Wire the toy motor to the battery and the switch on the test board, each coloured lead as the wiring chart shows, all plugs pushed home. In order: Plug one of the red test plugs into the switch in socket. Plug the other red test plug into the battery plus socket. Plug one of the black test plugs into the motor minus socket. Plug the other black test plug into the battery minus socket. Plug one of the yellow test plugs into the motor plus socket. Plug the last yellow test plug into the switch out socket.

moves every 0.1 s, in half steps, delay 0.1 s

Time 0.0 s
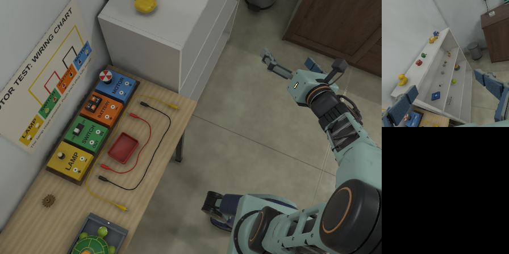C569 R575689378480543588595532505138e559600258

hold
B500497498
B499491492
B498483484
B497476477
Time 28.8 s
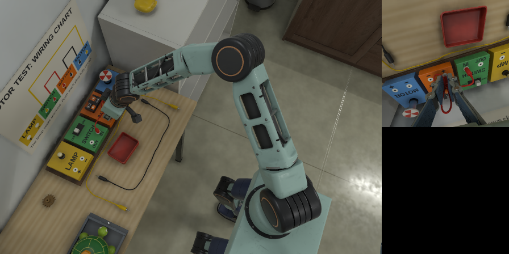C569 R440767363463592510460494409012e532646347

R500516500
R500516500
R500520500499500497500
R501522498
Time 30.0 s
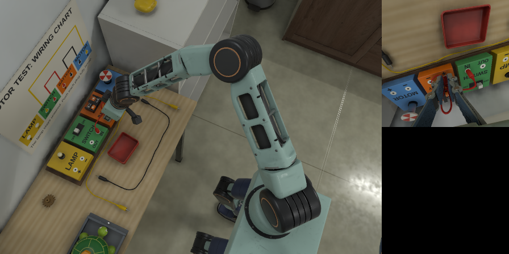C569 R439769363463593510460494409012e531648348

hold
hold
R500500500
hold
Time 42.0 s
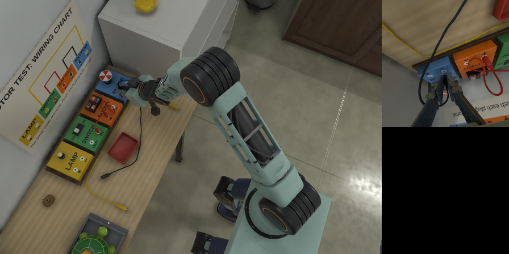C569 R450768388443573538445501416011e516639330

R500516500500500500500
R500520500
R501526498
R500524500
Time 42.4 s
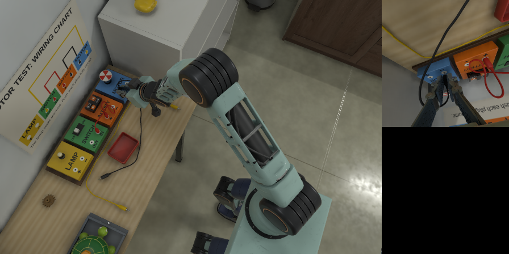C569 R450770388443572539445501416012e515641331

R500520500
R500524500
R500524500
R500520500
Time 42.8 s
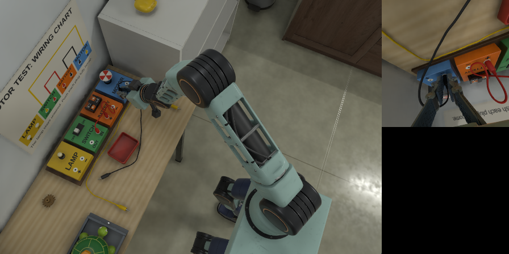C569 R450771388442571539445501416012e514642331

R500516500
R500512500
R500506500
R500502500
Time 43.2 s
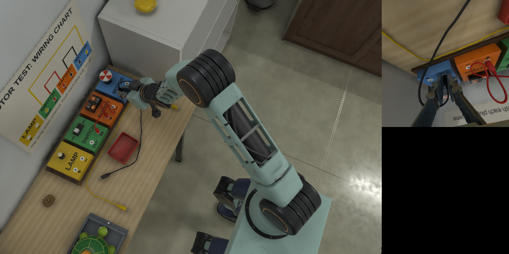C569 R450771388442572539445501416012e514642331

R500500500
R500498500
hold
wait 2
R500498500500500500514
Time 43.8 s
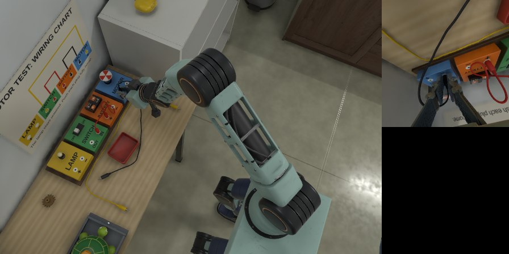C569 R450771388443573538445501416012e515641331

R500498500500500500513
hold
hold
R501500498
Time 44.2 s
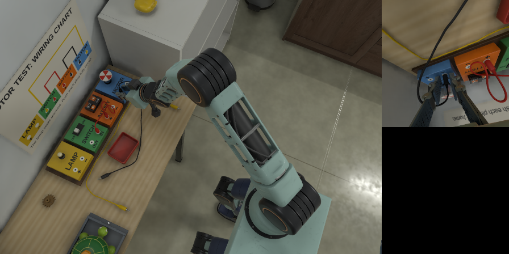C569 R450771388443573538445501416026e515641331

R504494497
R506486497
R512474490498502499500
R515462485496506500500
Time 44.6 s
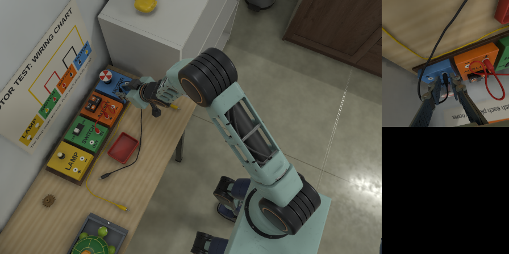C569 R451769387443573538445501416025e516638330

R515452476486514502500
R513450466472522501500
R508456455459534501500
R502464445449544503500
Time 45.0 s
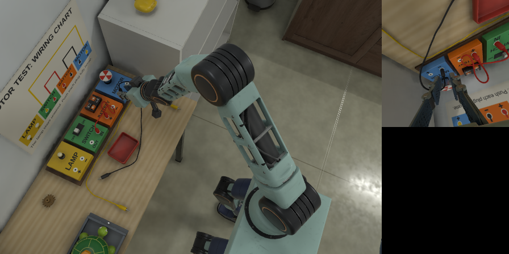C569 R454759381447578535435489425025e526628327

R496476430443548502500
R493484422440550503500
R490490411437552503500
R489496404437550503500
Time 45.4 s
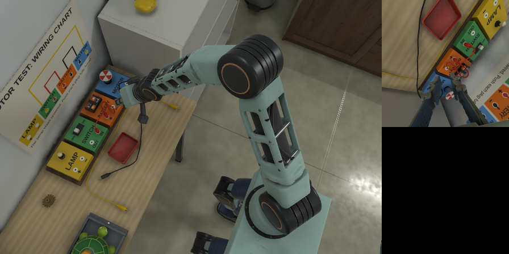C569 R453754366456588517414464464025e535624329

R487502400437550503500
R485510400439552504500
R483518399437552503500
R484522401437550503500e517540549
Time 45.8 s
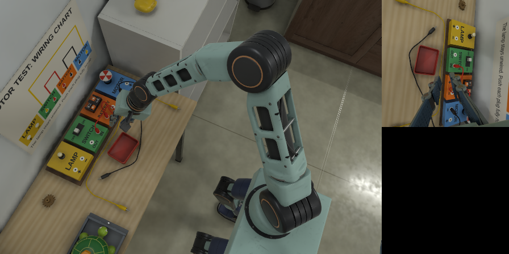C569 R451755344455589493411457518025e538627334

R483526412439550504500e522552561
R483532417439552504500e526568572
R483540428440550503500e532588582
R486546441444546503500
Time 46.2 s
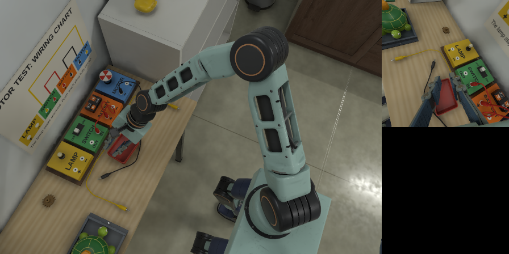C569 R447760325447581473428475565025e542640347

R487546455455538504500
R490542468464530504500
R494532481478518502500
R498522490490510502500
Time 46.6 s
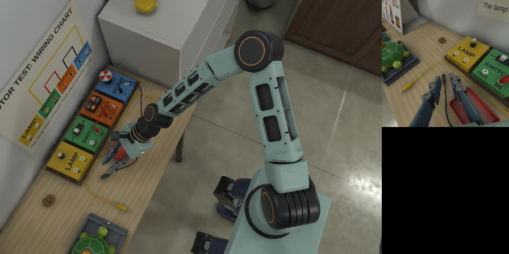C569 R445770316438570465449498586025e548660359

R498510495
hold
R500502500500500500500
hold
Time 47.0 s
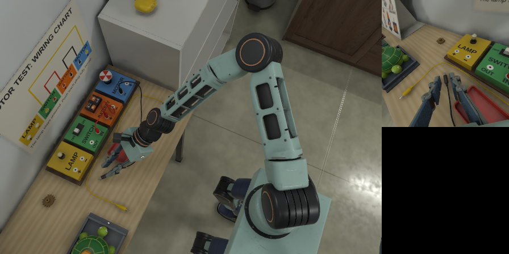C569 R444771315437569465451499587025e549663361

R500502500
R496506498
R492514494
R488524489498500499500
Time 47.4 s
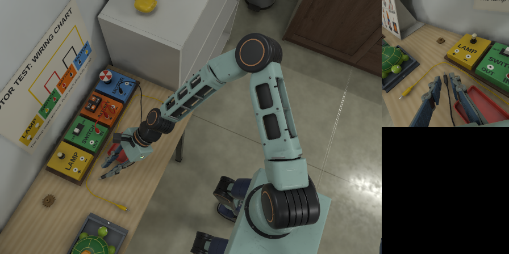C569 R444772315437569465451499587025e548664361

R484532487
R487532491
R493528492
R496518498
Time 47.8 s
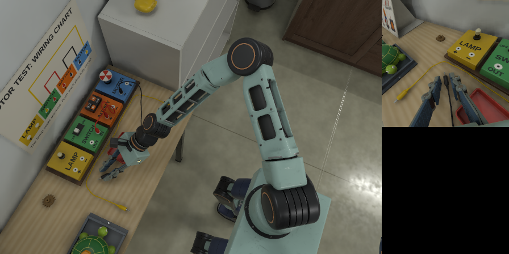C569 R441779313437569464451500587025e544671362

R499510502
hold
hold
hold
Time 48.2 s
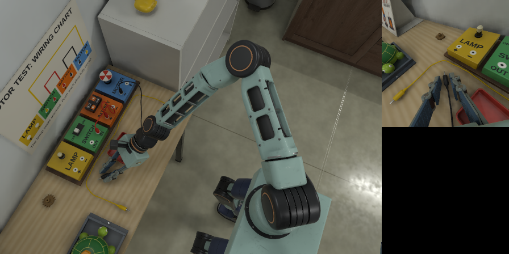C569 R441780313437569464451500587024e544672362

R500504500501502498490
R500504500501502498490
R500504500498500499490
R500504500498500499491
R501504498500500500493
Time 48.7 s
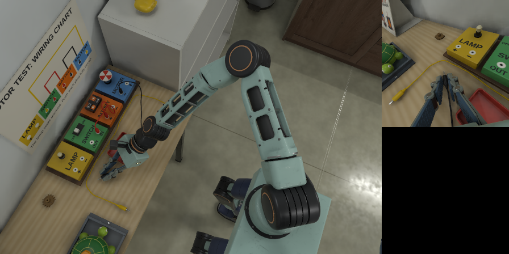C569 R440780313437569464451500587013e544672362

R502504496500500500494
R502504496498500499494
R501504498499500497494
R501500498
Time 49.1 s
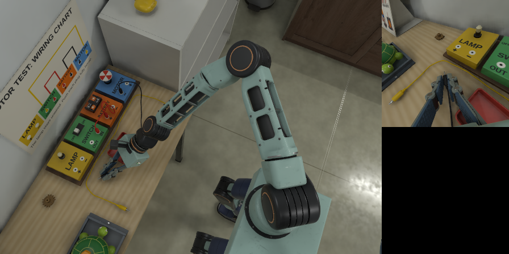C569 R440780313436568465451500587012e544673362

R501492498
R501478498
R500464500
R500462500
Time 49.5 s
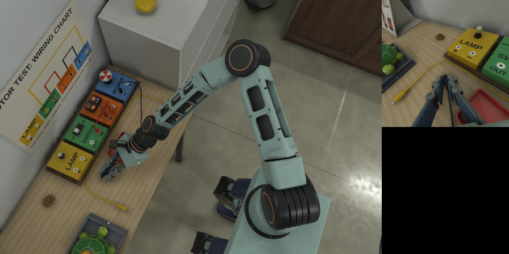C569 R441777313437569465451500587012e544668361

R500472500
R500484500
hold
R500498500
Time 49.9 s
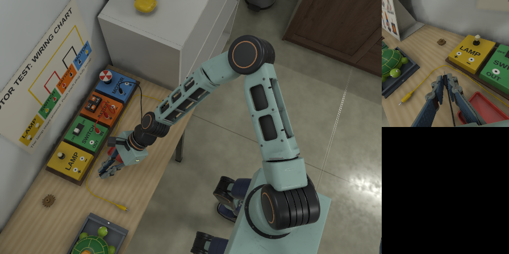C569 R441772313437569465451500587012e545663360

hold
hold
R501492503504496500500
R503484508511490501500
R506474514521480502500
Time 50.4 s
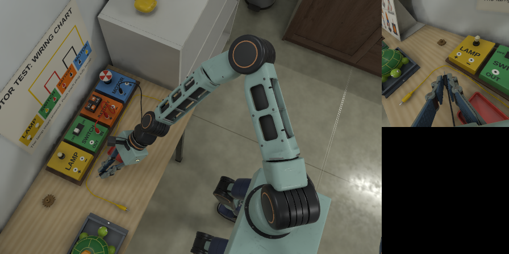C569 R441771313438570465449498586012e544660358

R509468523531472501500
R512464533545460501500
R514466546554452501500
R516470556558448501500
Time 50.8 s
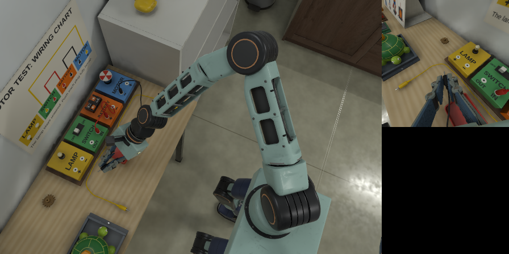C569 R443764319444578471431476568012e539642347

R519474564560448502500
R520480569560448502500
R520484574558448501500
R520490578560448502500
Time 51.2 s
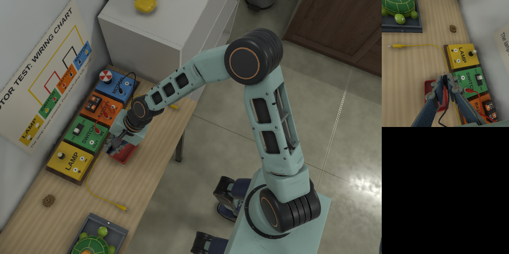C569 R447759333451586487413454520012e537630336

R519494580560448502500
R518498577560448502500
R515502575560448502500
R510506571558448501500
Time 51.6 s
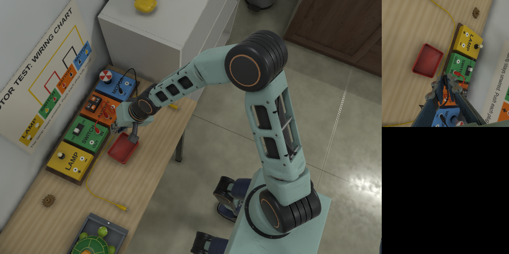C569 R451758350451587507418456464012e535626331

R504510565558448501500
R501516559558448501500
R496520550557450503500
R491522538548458503500
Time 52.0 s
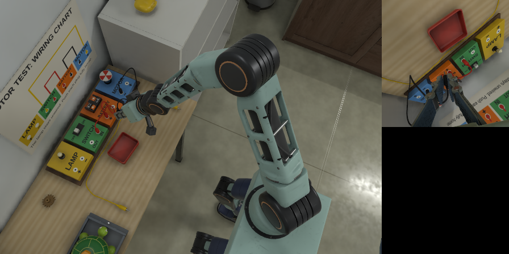C569 R452760363444580522441480421012e528628329

R488522528538470502500
R490518520522482500500
R492512511512490502500
R495506504
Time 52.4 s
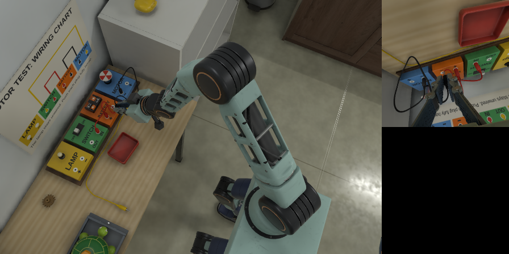C569 R450765369437573528459500409012e521633329

hold
hold
hold
R500506500501500498500
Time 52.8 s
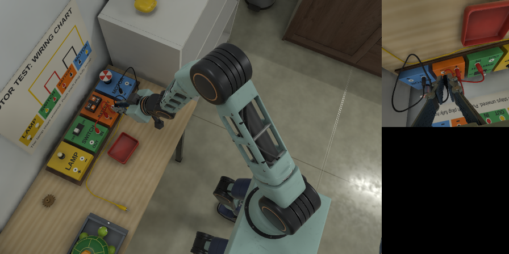C569 R449765369437572528460501408012e521634329

R500510500
R497512501501500498500
R495510502
R487506502
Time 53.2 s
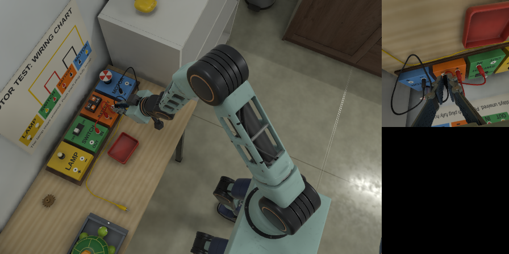C569 R449767369438573529460502408012e519635329

R482502504
R479500505
R479500505
R477500506
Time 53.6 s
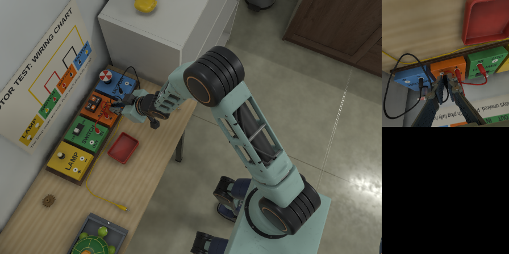C569 R445768370438573529460502408012e517637329

R477500506
R478498507
R484498505
R491498504
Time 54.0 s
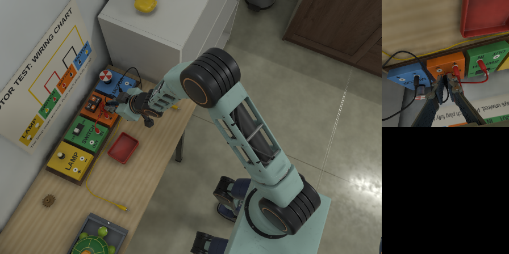C569 R440767372438573529460502408012e516638329

R501498503
R512496504
R519494507
R520494506
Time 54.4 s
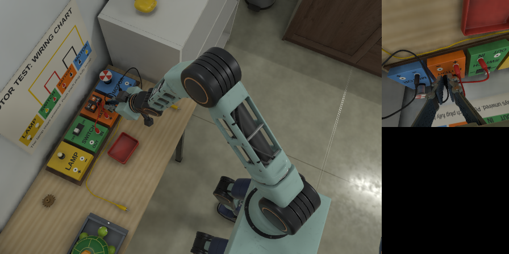C569 R442767373438573529460502408012e517637330

R516494504
R510496503
R506498501
hold
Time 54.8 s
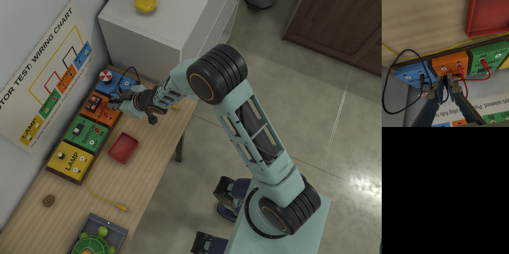C569 R444766373438573529460502408012e519636330

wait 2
R498502499
R498506499
R498510499499500502500
R500510500
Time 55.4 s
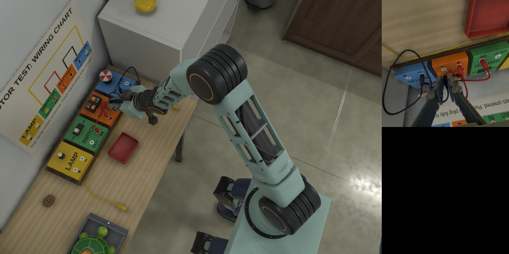C569 R444767373437572529460502408012e519637331

R502510501
R500510500
R500512500
R500512500
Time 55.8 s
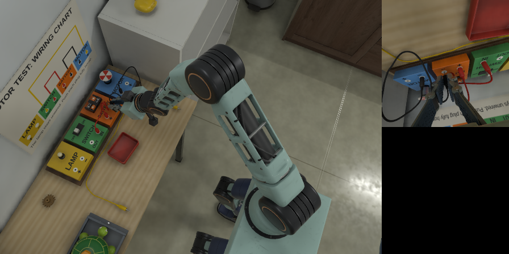C569 R444769373437572529460501408012e518639332

R500514500
R500516500
R500516500
R498520499
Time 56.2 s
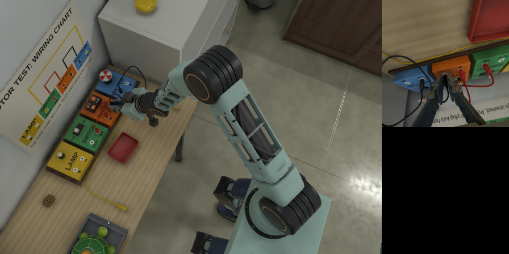C569 R444770373436571529460501408012e517640332

R500522500
R500520500
hold
R500512500
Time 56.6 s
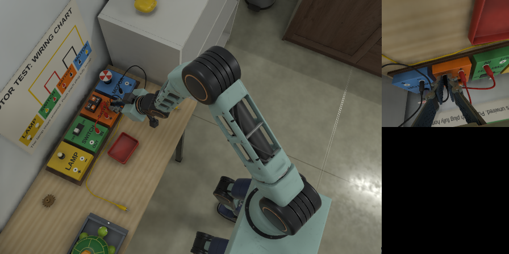C569 R444771373436571529460501408012e517641333

R500508500
R500504500
R500500500
R500496500
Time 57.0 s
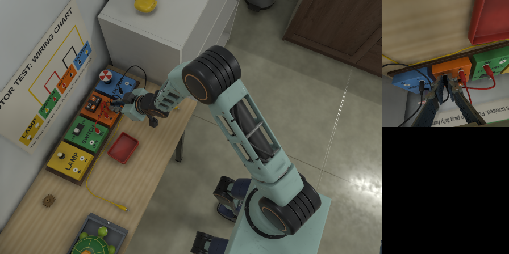C569 R444771373436572529460501408012e517640332

hold
hold
R501496498500500500514
R501496498500500500513
